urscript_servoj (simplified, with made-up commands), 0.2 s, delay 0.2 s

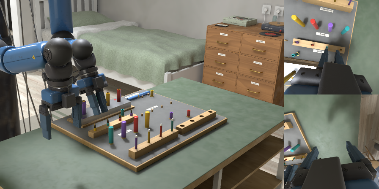R joints -5 30 78 -1 -108 4, 611 -187 975, 0 0 -100, 0 -100 0, 94. L joints -25 -2 107 -10 -82 24, 491 62 918, 42 0 -91, 0 -100 0, 24. Torso joints 772. Base. Camera 1453 -784 1474, -63 69 -36, 73 68 3
right: servoj([-0.0787, 0.5173, 1.3687, -0.0099, -1.8793, 0.0754])
right: rq_move(0)
left: servoj([-0.4308, -0.0354, 1.8729, -0.1751, -1.4292, 0.4245])
left: rq_move(190)
set_torso([0.772])
set_base([0.000, 0.000, 0.0000])

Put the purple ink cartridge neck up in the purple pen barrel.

right: servoj([-0.0784, 0.5177, 1.3674, -0.0095, -1.8789, 0.0751])
left: servoj([-0.3745, 0.2200, 1.6197, -0.1534, -1.4209, 0.3701])
left: rq_move(195)
